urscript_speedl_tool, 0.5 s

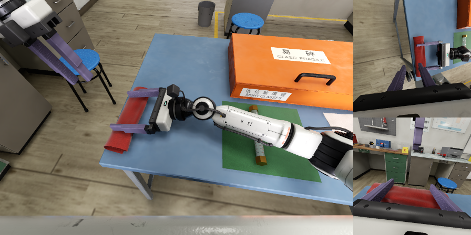R -169 419 326, -95 25 19, 20 1 98, 127. L -258 297 341, 34 94 -5, 93 -34 -14, 44. Base. Head 0 55. Camera 459, 0 82 57, 100 0 0

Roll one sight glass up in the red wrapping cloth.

speedl(in_tool([-0.008, 0.002, -0.029, 0.04, -0.01, 0.00]), a=5) # right
rq_move(2) # right
speedl(in_tool([0.000, 0.000, 0.000, 0.00, 0.00, 0.00]), a=5) # left
rq_move(168) # left
set_base([0.000, 0.000, 0.000])
set_head([0.00, 0.00])
